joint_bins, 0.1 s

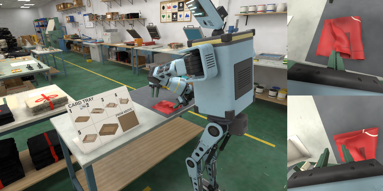R joints 72 -6 -72 62 -111 81 63, 444 139 900, -13 30 -94, -5 -95 -30, 40. L joints 82 2 -133 123 32 -108 130, 273 83 838, 64 23 -73, -1 -95 -31, 2. Torso joints 505. Base. Camera -513 1046 1474, 71 -58 -40, -65 -76 -5

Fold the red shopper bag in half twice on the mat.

128 128 128 128 128 128 128 93 131 126 125 129 131 129 118 5 128 128 128 128
